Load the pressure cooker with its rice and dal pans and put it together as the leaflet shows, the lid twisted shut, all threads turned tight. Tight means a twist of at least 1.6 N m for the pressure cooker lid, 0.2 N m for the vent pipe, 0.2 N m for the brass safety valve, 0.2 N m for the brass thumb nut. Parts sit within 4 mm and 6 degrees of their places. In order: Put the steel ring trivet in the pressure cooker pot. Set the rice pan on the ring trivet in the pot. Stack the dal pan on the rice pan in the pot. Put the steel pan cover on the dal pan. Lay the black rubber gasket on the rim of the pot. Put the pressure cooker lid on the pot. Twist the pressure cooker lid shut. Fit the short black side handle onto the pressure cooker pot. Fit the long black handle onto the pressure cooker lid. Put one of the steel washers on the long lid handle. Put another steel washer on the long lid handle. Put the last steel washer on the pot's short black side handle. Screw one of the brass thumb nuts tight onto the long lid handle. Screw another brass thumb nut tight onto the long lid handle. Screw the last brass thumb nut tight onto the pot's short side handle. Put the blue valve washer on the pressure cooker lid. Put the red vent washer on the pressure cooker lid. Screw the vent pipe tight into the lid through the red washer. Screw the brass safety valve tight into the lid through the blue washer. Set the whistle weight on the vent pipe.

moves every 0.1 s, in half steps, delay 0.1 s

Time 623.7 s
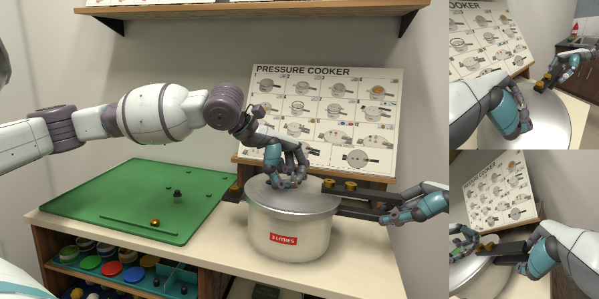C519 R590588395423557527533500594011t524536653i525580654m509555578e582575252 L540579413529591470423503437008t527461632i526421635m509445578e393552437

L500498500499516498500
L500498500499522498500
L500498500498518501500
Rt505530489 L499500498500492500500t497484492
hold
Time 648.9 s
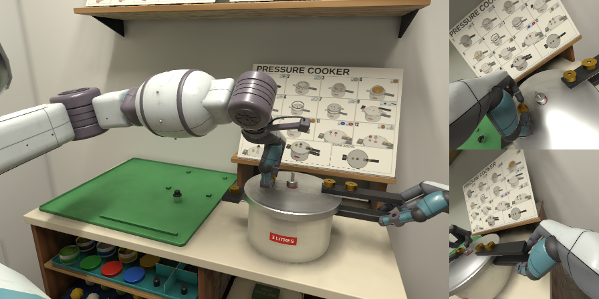C519 R590588395422557527533500594011t524536654i524579654m509555578e582576252 L528578419501600504467505406015t525468634i526418635m509446593e412541433

L482500517t498495498
L467502523t498495498
L464502497t499494498
L476500463
L508500461t501501500e517494495
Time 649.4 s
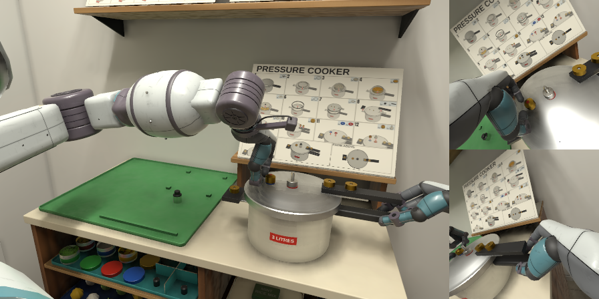C519 R590588395423557527533500594011t524535654i524579654m509555578e582576252 L522578420502600504467505406011t523463632i526418635m509446593e407542434

L537500478e540488487
L549502483t501503501
L550502478
L539500506i501505498
L525498539
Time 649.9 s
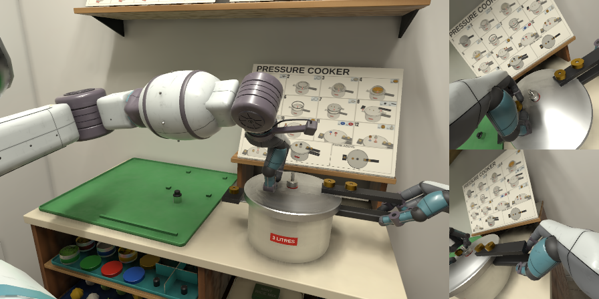C519 R590588395422557527533500595011t524536654i524579654m509555578e582576253 L531578414501600504467504406013t524466633i526418635m509446593e417541431

L493500543
L465502524i500499500e462496512
L453500517
L450500524t496497499
L460502498t496496498
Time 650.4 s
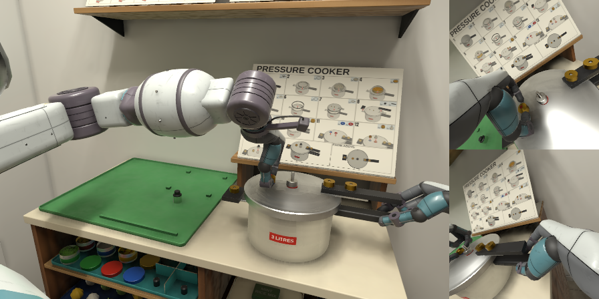C519 R590588395423557527533500594011t524536654i524579654m509555578e582576252 L525577421501600505467505406015t525467634i526418635m509446593e408541434

L476502465
L508502459t500499500
L535500476t501501500e540490487
L549502483i500502500
L550502478
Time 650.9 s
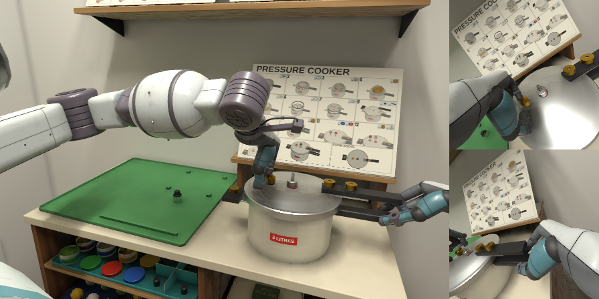C519 R590588396423557527533500595011t523536654i524579654m509555578e582576252 L527578416502600504468504405015t524465633i525414636m509446593e412541432

L540502504i501506498
L524498537
L493500543i500501500
L465502524i500499501e462496512
L453500519
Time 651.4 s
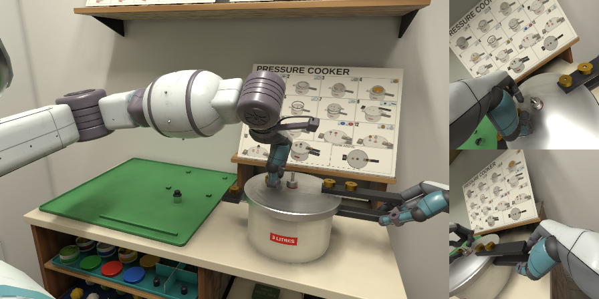C519 R590588395422557527533500595011t524536654i524579654m509555578e582576252 L530578419501600504467504406014t528467633i526419635m509446593e414541432

L450502524t495498500i500499500
L458504499
L476502465t498498500
L509500458t500499500
L537500476t501500500e539494490
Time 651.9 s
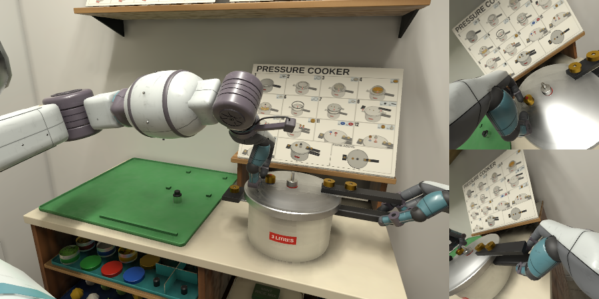C519 R590588395423557527533500594011t524536654i524579654m509555578e582576252 L522578417502600505467505406014t523465633i525417636m509446593e408542434

L549502481e548490485
L550502478i501504499e551490482
L540500504i501506498
L524500537
L493502543i500501500
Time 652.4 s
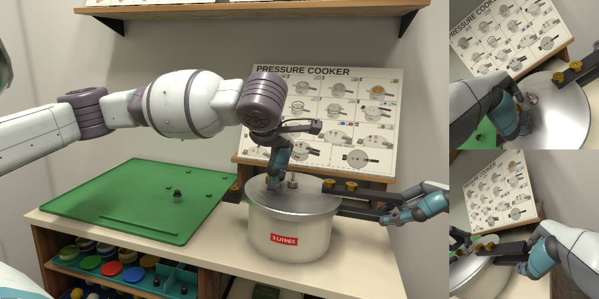C519 R591588395422557527533500595011t524536654i524579654m509555578e582576253 L532578416501600504467504406013t524465633i526419635m509446593e417541431

L466502526i500499501
L451500519
L448502522t494499500i500499500e446500516
Rt501531489i504471489 L452502500t490499499e463494510
L463504471t486499499
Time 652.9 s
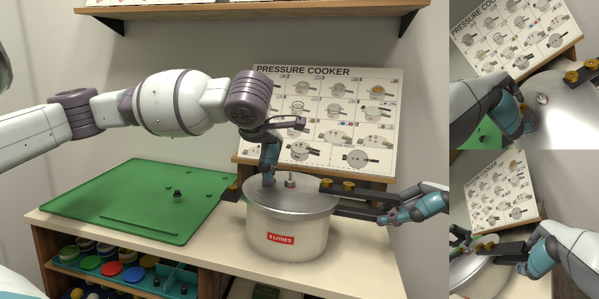C519 R589589396422557527533500595011t525535654i523579654m509555578e582576252 L524578420501600505468505405014t529466634i526418635m509446593e408541434

Rt500532488i505473490 L499500465t490499499
L537502476t499500500
L553502480t502500500
L552502478i501504499e548496485
L539500506e527492491
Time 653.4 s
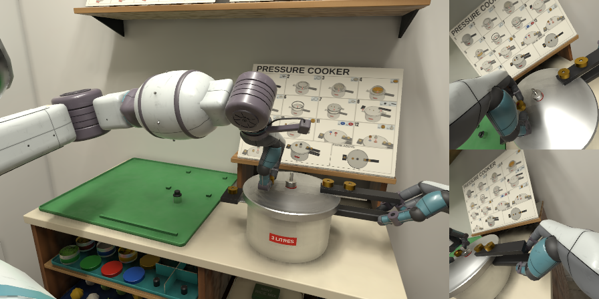C519 R590589396422557527533500594011t524536653i524580654m509555578e582576252 L530578414501600504467504406013t523465633i526417635m509446593e415541432

L525498539
L494500541i499500500
L468504521
L469500506i500499500
hold
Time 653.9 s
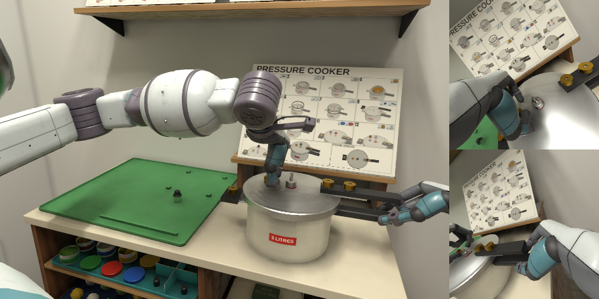C519 R590588396423557527533500594011t524536653i524580654m509555578e582576252 L529578419501600504467504406013t530466633i526419635m509446593e413541432

Lt493500500
Lt492500500
L489502507t491499500
Rt502531489i504471489 L476502517t490498499
L461504523t489497498e454502514
L455504502e461498510
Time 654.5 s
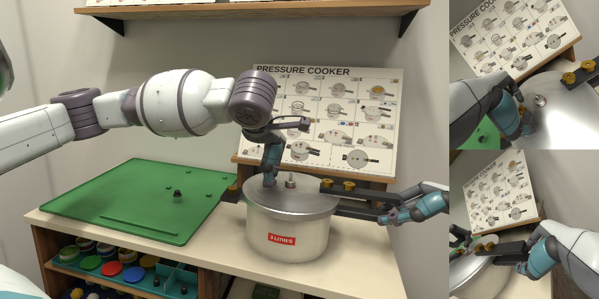C519 R590589395422557527533500594011t525536654i524579654m509555578e582576252 L525578421501600505468505406016t524468634i526418635m509446593e409541433

L469502469t492495498e483500505
L508500461t502499500e515500496
L536504474t505501501e537500490
L553500480e550494485
L552500478t503501500i501504499
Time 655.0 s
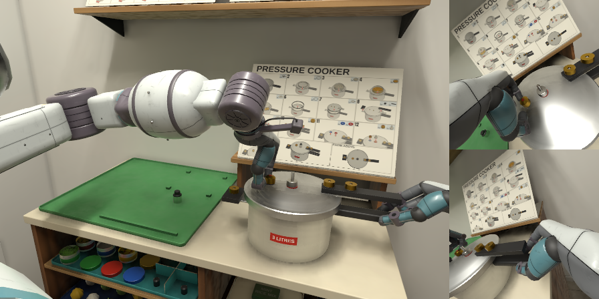C519 R591588396423557527533500594011t524536653i523580654m509555578e582576252 L525578416502600504468504405014t522465633i525415636m509446593e410541433

L540498504i501505499
L524498537
L493500543
L465502524i500499500e462498512
L451500517
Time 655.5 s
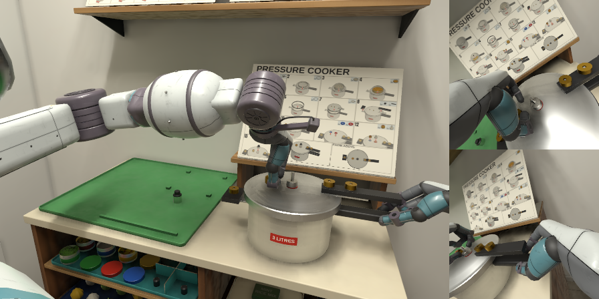C519 R591588396423557527533500594011t524536654i524580654m509555578e582576252 L530578419501600504467504406014t529466633i526419635m509446593e414541432

L450500522t494499500
L456502499t493497499
L474502466t496497499
L508502461t500499500e517496495
L537500476e540490487
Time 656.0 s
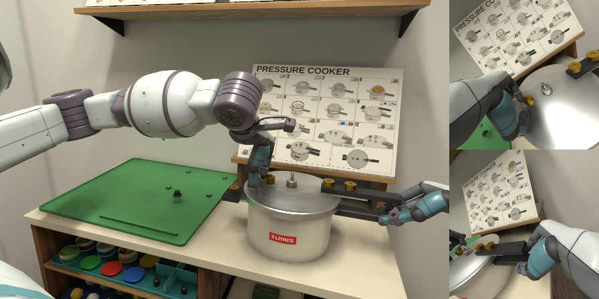C519 R590588396423557527533500594011t524536654i523579654m509555578e582576252 L521578417502600504467505406013t522465633i526418635m509446593e407542434

Rt504531489 L551500480
L552500478i501504499
L540500504i501506498
L524498537
L492500541i499500500e477498508
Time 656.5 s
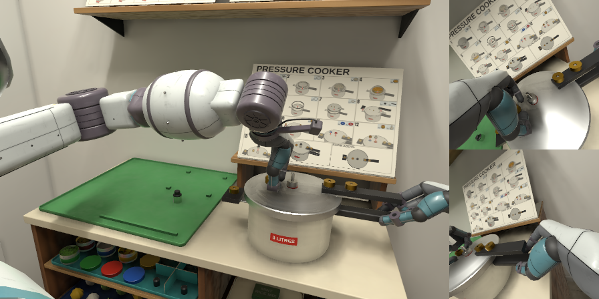C519 R591588395423557527533500594011t524536653i524580654m509555578e582576252 L532578416501600504467504406012t524465633i526419635m509446593e417541431

L465502524i500499501e462496512
L451500517
L448500522
L454502500t494497499
L475502467t496497498
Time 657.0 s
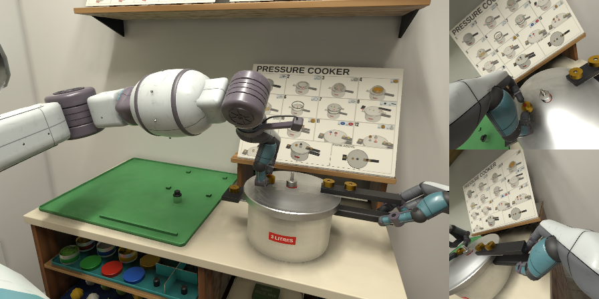C519 R590588395423557527533500594011t525536654i524579654m509555578e582576252 L522578421502600504467505406013t524465634i526419636m509446593e407542434

L510502460t500500499
L536500480500498500500e540486487
L535502501498488501500i500501499e540468485
L520500507501476502500e535454484
L508498506501468502500i500503498e533450483
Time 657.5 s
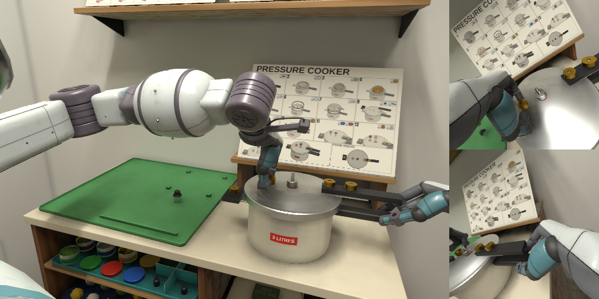C519 R591588396423557527533500594011t524536654i524579654m509555578e582576252 L527578417501600504476504403013t524465633i526417636m509446593e414537432

L501498502500466500500e530448482
L500498500500466500500i500501500e528448482
Re500500500 L500498500502466499500i500500501e529448478
L500498500502466499500e531446475
L500500500501468502500e531454475
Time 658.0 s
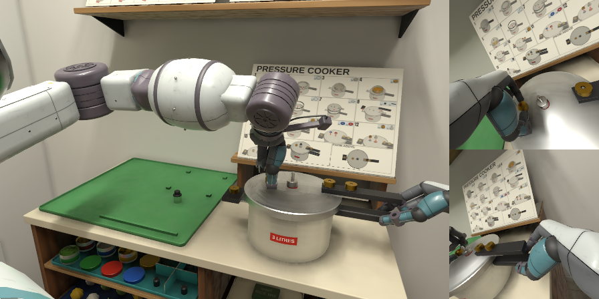C519 R591588395423557527533500594011t524536654i524580654m509555578e582576252 L527578417500600504507504400013t524465633i526418636m509446593e421524427

L500498500501480502500
hold
hold
L500502500500498500500t500499501i500502500e505488495
L501502498500496500500t501496501i501505500e502480493
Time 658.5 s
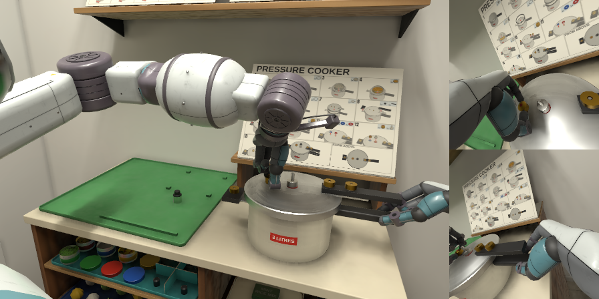C519 R591588396423557527533500594011t524536654i524579654m509555578e582576252 L527578417499600504516504401013t524465633i526419636m509446593e424520424

L501500498500496500500i501505500e504482493
Lt500496500i500501500e501494498
Lt500499498i500504497m500500499
Lt501492495i502511494m500500497
Lt502486492i504517491m500501496
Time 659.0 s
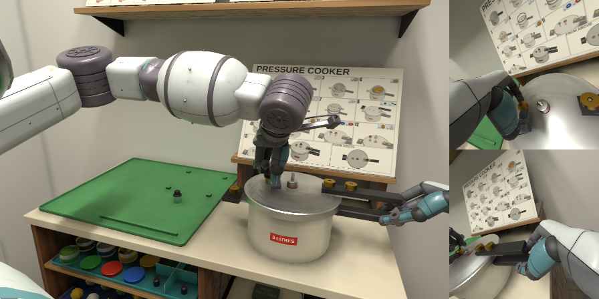C519 R591588396423557527533500594011t524536654i524579654m509555578e582576252 L527578417499600504518504402008t524462633i526422635m509446592e424518424

Lt502484493i503518492m500500496
L502498499500502500500t502484493m500500496
L502498499500510500500m500500496e491482498
L501498502500518500500i503518491m500500496e482466496
L501498502500524500500m500500496
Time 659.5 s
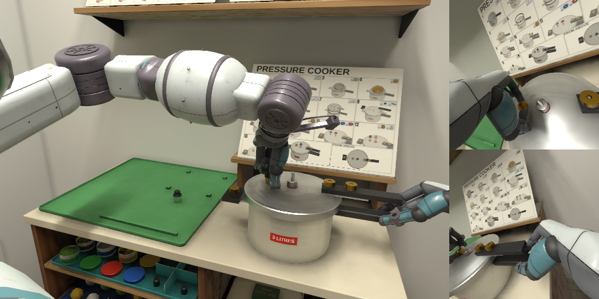C519 R591588395423557527533500594011t524536654i524580654m509555578e582576252 L527578417499600504512504401007t525461632i526423635m509446585e422514423

Rt505531489 L501498502500526500500e471488508
L501498502498524501500m500500496
L500498500498522501500
L502498499499518498500
L502498499499514498500t499484493m500498498
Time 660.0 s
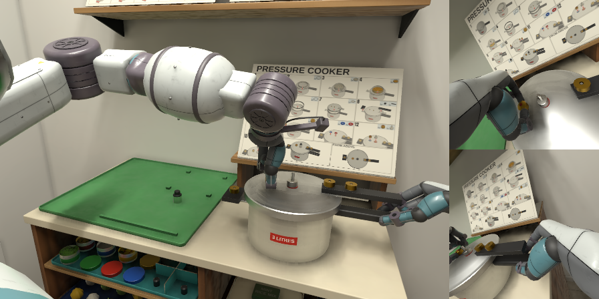C519 R591588395423557527533500594011t525536654i524579654m509555578e582576252 L527578418500600504492504400007t527461632i526423635m509446580e416514425

L502498499500510500500
L502498499500508500500
L500498500500510500500
L500498500500510500500e486496504
L502498499500510500500e492492500
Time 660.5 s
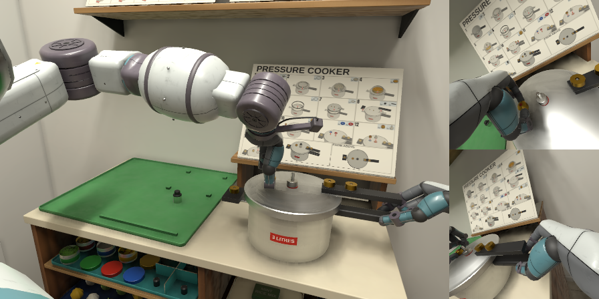C519 R591588395423557527533500594011t525536654i524579654m509555578e582576252 L527578418500600504484504401008t527461633i526423635m509444578e414514426

R500500500500500500500 L500500500500498500500e500500500
Le506508500
hold
hold
hold
L500500500500510500500
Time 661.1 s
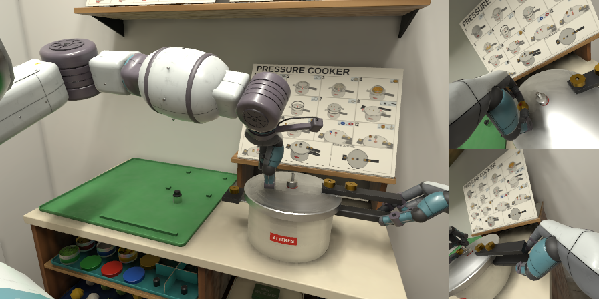C519 R591588395423557527533500594011t525536654i524579654m509555578e582576252 L527578418500600504486504401008t527461633i526423635m509444578e415514426

L500500500500520500500
L500500500500526500500
L500500500500524500500t497484493
L500500500500516500500
hold
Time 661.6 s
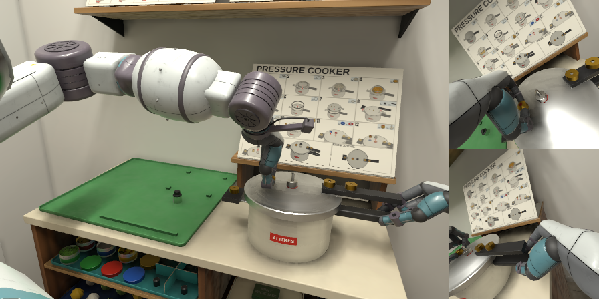C519 R591588395423557527533500594011t525536654i524579654m509555578e582576252 L527578418500600504470504405008t528461633i526423635m509444578e410515428

hold
Lt497488495i503514493
Lt499496498i501505498
Lt500501500i500501500
Li500499500
Lt500501500
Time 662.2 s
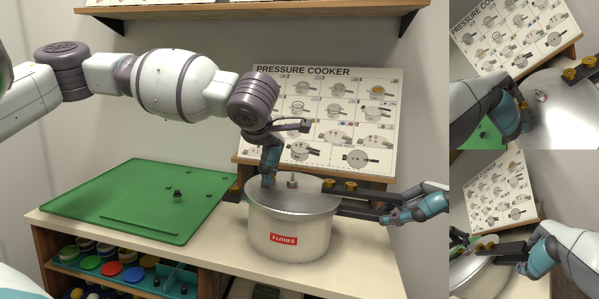C519 R591588395423557527533500594011t525536654i524579654m509555578e582576252 L527578418501600504469504405010t529463633i526421636m509444578e410515428

Lt500501500i500500499
Lt500503500i500498499
Lt500505501i500497499
Lt500503500i500497500
Lt499501500m500501504
Lt497499500m500501507
